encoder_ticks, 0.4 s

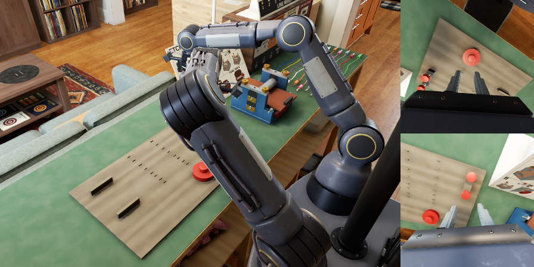R joints -14 49 -2 57 -19 79 -3, 600 -125 165, -1 0 -100, 36 -93 0, 47. L joints -11 40 34 87 -37 77 -99, 447 -3 182, 0 0 -100, -42 91 0, 31. Torso joints 529. Base. Camera -6 582 773, 48 -60 -64, -78 -63 1
1883,2607,2027,2702,1837,2947,2011,47,1918,2506,2435,3035,1622,2921,922,31,529,0,0,2048

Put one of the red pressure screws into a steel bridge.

1899,2641,2028,2755,1830,2858,2002,47,1918,2506,2435,3035,1622,2921,922,31,529,0,0,2048
